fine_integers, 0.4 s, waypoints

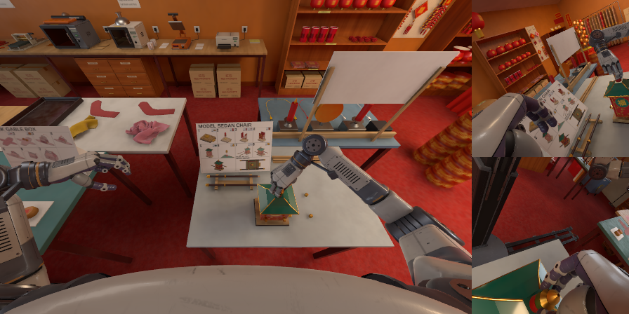R 413 -177 1041, 0 0 -100, -51 86 0, 20, tips 14 29 125, 24 64 126, 6 64 125, -10 40 63, -21 40 56. L 370 352 1204, 10 -47 -87, -65 64 -42, 46, tips 15 -16 124, 24 -77 125, 6 -77 125, -10 -41 66, -22 -39 60. Base. Head 0 51. Camera 126 0 1613, 63 0 -78, 0 -100 0
41343,-17702,104092,-8353,30261,-51,1966,1406,2937,12469,2428,6434,12598,595,6371,12496,-979,3991,6262,-2086,3955,5641,37010,35181,120420,10647,-27730,7598,4639,1514,-1592,12446,2360,-7715,12544,598,-7746,12526,-1023,-4057,6631,-2163,-3878,5960,0,0,0,14,8947

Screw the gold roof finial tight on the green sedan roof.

41284,-17731,104096,4911,31084,-163,515,1738,4338,12066,2233,5612,12383,601,5865,12283,-975,4085,5786,-2118,4064,5311,36962,35158,120386,10646,-27735,7599,4772,1520,-1600,12447,2354,-7793,12531,594,-7856,12515,-1025,-4056,6633,-2138,-3882,5972,8,-22,1,16,8946
